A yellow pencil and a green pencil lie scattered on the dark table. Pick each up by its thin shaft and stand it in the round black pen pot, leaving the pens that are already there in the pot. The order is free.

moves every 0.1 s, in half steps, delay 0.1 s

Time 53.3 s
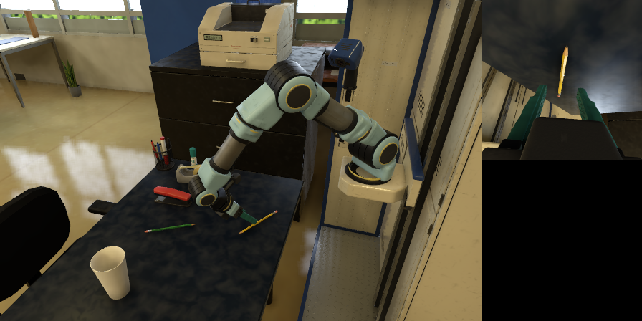C532 R503685458551577539438500579042e527566440

R486538489
R490536493501500502492
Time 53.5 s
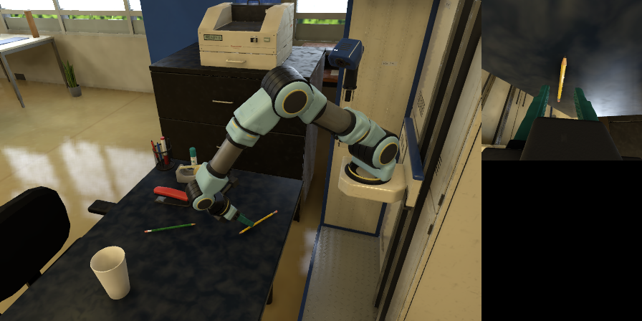C532 R501688457551576539439500579032e525570439

R497528497
R499520498
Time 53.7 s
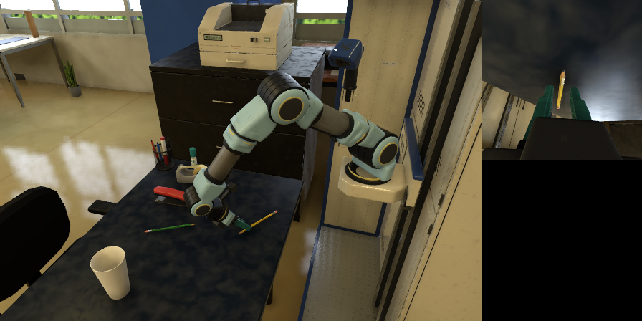C532 R500692456551576539439500579024e523573438

R500510500
hold
